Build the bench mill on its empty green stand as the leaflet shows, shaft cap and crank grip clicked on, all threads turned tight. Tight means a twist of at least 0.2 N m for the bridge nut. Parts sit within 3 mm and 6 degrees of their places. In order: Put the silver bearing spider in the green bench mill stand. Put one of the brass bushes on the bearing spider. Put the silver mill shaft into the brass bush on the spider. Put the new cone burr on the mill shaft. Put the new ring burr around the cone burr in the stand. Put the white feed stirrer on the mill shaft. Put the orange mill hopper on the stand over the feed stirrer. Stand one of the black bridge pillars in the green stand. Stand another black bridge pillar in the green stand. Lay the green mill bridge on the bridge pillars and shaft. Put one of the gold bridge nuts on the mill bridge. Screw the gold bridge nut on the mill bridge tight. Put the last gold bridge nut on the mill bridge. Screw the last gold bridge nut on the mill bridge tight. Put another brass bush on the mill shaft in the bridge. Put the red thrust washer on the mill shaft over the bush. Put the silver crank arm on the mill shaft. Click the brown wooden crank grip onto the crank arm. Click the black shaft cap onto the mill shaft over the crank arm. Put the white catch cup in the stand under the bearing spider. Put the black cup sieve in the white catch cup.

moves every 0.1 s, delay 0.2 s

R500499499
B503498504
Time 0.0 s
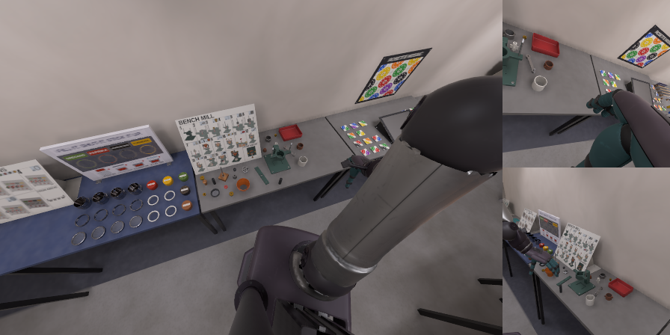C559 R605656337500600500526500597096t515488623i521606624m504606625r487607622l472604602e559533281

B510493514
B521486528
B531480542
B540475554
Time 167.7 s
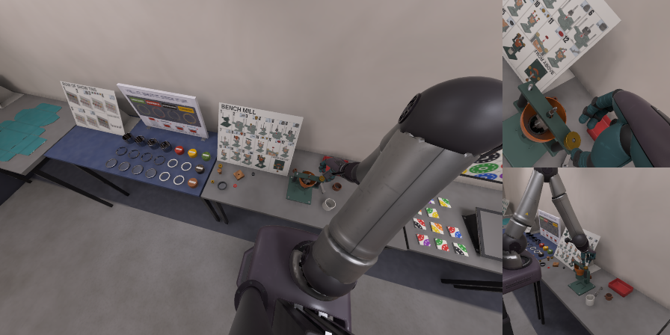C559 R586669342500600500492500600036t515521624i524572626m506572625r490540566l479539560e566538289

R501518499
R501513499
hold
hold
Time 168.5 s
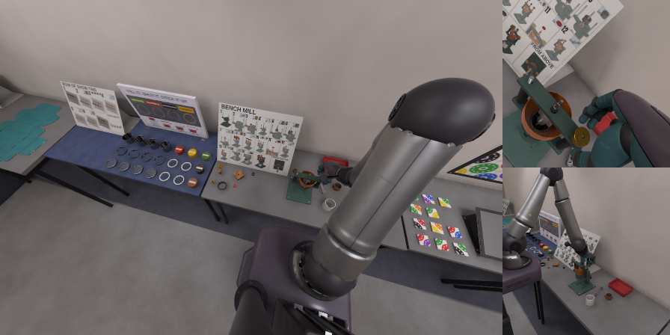C559 R587676342500600500496500600034t515522624i524571626m506571625r490540566l479539560e568542296

Rt500499500i500494500m500495500
Ri500494500m500495500
Ri500499500m500495500
Rm500495500
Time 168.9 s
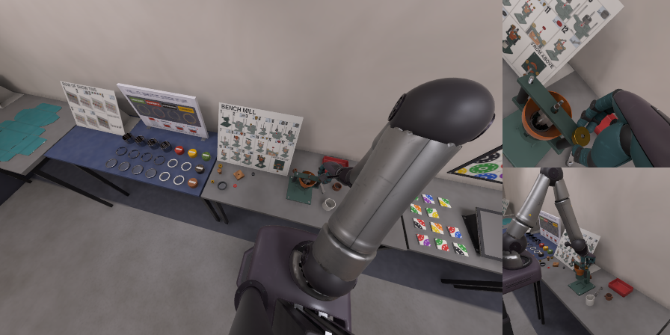C559 R587676342500600500496500600023t515526625i524564626m506564625r490540566l479539560e568542296

R500500498t500502500i499496499m500499500
Rt501514497i499490497m500494497r500500499l500501499
Rt502525492i498485495m499489494r500500497l501500497
Rt503532488i497481493m499485492l501500497
Rr500500497l501500497
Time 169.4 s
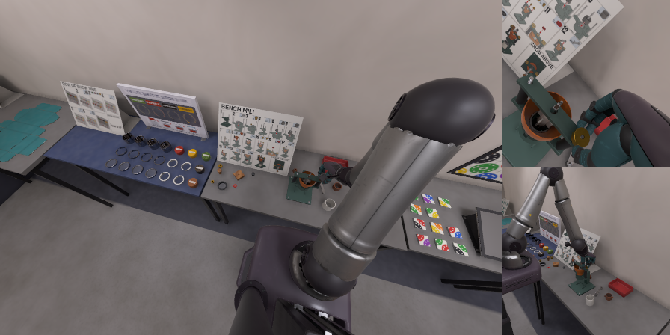C559 R587676342500600500496500600020t515526624i524562626m506560625r490540565l479539559e568542295

Rt503523493i496484495m500488495r500500497l501500497
Rt503524492i496483494
Rt504528490i496482493m499487494r500501497l500500498
Rt505531488i496480492m499485493l500500498
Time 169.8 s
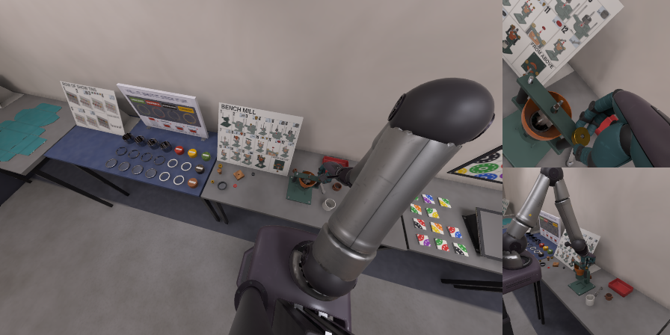C559 R587676342499600500496500600018t514528624i525561626m506560625r490540562l479539556e568542296

Rr500501497l500501498
Rr500501497
R500500498500505500500l500501499
R500500498500512500500
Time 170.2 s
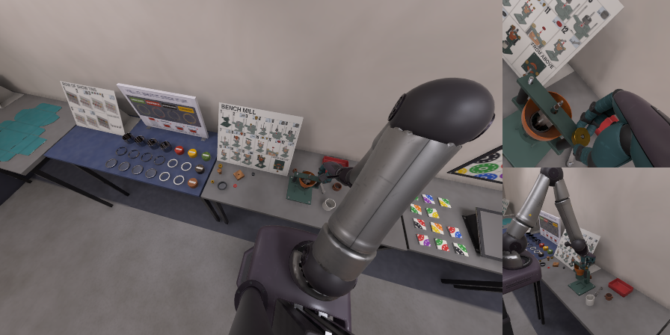C559 R586676342499600500496500600018t514528624i524561626m506559625r490541558l479539553e568542295

R500500498500520500500
R500500498500524499500r500501499l500501499
R500500498500521499500
R500500498500514499500
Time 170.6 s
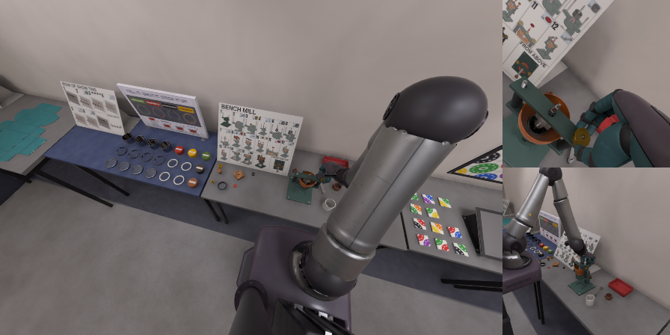C559 R586676342499600500513500599017t511528624i524560626m506560626r490542557l478540552e564542296

Rt511531488m499484492l500501500
hold
hold
Rt513531488
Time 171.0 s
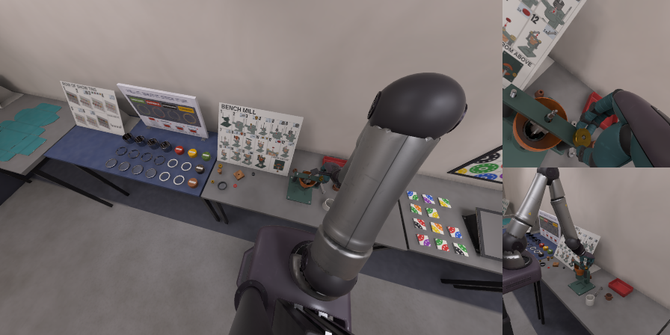C559 R586676342500600501524499597017t510528624i524560626m505561626r490543556l478542551e560542298

R501500498499501500500
R501500498499506500500
R501500498500511500500
R501499498500516500500
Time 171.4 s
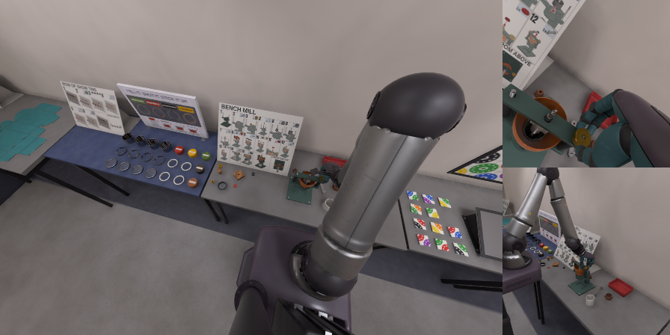C559 R586676342500600500525500597017t511528624i524560626m505560626r490543556l478542551e560541298

R500500498500516500500
R500500498500513500500t513532487
hold
hold
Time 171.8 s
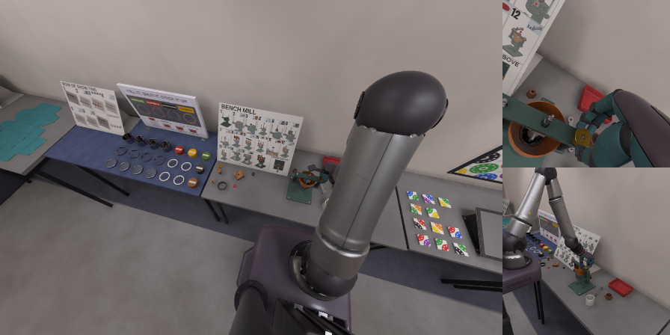C559 R586676342500600500539500592018t511528624i524560626m505560625r490543556l478542551e555542299

hold
hold
R500500498500506500500t515532487
R500500498500512500500
R500500499500516500500
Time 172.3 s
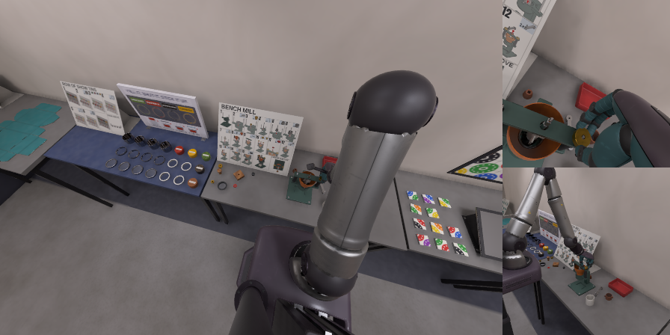C559 R586676342500600501543499590017t511528624i524560626m505560625r490543556l478542551e552542300

R500500499500517500500
R500499499500513500500i496480492
hold
hold
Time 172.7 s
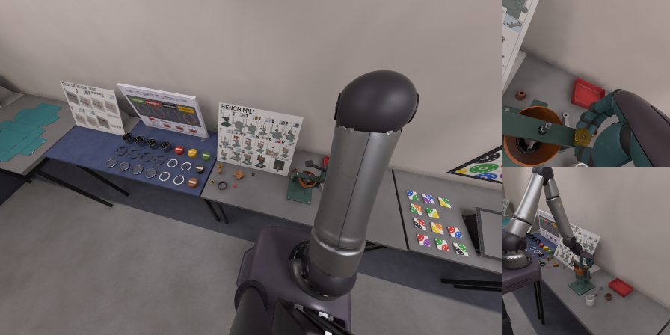C559 R587676342500600501555499583018t512528624i524560626m505560625r490543556l478542551e546543301

hold
Rt516532487m500485493
hold
R500500498500504500500
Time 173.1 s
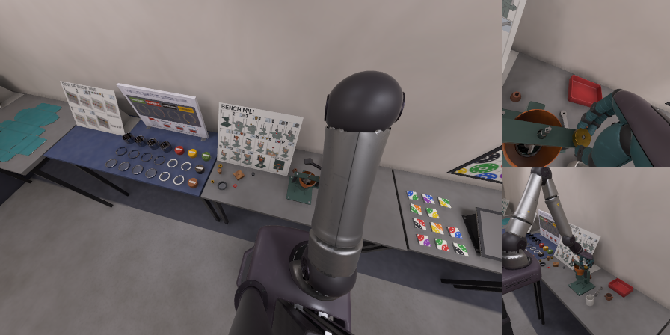C559 R586676342500600501560499580018t512527624i522561626m505560625r490543556l478542551e544543302

R500500499500509500500
R500500499500514500500
R500500499500517500500
R500499499500516500500
